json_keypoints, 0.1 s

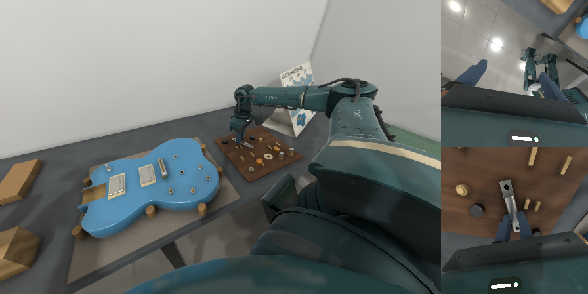R 429 -499 14, 0 0 -100, -17 99 0, 17. L 279 369 339, 0 0 -100, 0 -100 0, 110. Base. Head -43 39. Camera 92 -59 420, 56 -53 -63, -69 -73 0
{"right": {"points": [428.7, -498.9, 134.3, 432.4, -517.1, 14.3, 426.0, -480.2, 14.3]}, "left": {"points": [279.3, 368.9, 458.8, 279.3, 303.9, 338.8, 279.3, 433.9, 338.8]}, "base": [0.0, 0.0, 0.000], "head": [-0.758, 0.682]}

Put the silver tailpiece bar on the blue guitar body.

{"right": {"points": [428.6, -498.9, 140.3, 430.9, -508.5, 20.3, 427.5, -488.8, 20.3]}, "head": [-0.757, 0.682]}
